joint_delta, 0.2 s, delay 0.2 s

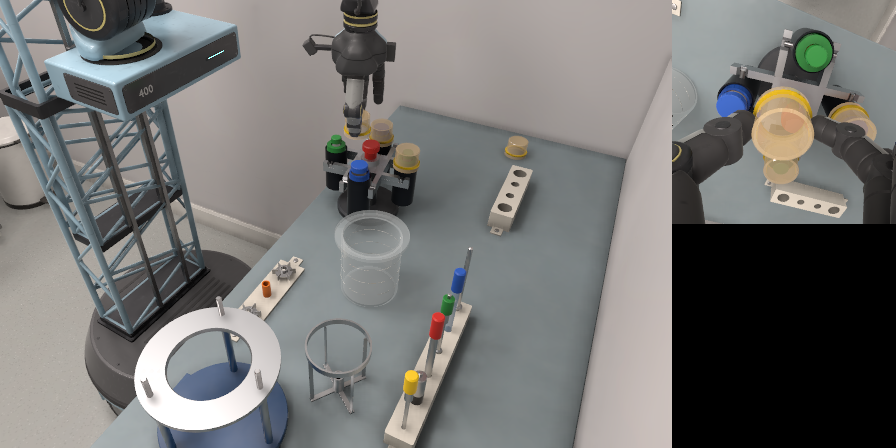R joints -11 21 5 127 -2 33 -92, 539 138 237, 0 1 -100, -35 94 1, 41, tips 0 -34 175, 30 103 173, 0 30 177, -30 95 176. Torso joints 607. Base. Camera 977 -676 746, -39 65 -65, 86 51 0

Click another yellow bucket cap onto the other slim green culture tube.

R476505506540500460536485t500529490i500505497m500459482r500500500 B500500500
